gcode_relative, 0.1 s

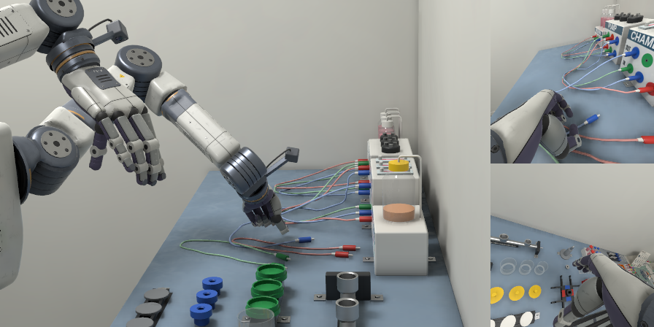R 445 77 345, 0 0 -100, 100 0 0, 96, tips 15 -12 123, 21 106 124, 4 106 125, -13 107 122, -28 104 102. L 245 694 32, 29 31 -91, 73 -68 0, 6, tips 17 -31 106, 18 -62 108, 7 -43 74, -10 -40 66, -21 -39 59. Base. Camera 1240 -638 614, -61 75 -25, 78 62 -5

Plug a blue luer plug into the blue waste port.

T2 G91 G1 X4.6 Y4.9 Z-6.6 A-0.7 B0.7 C1.5 S6.1
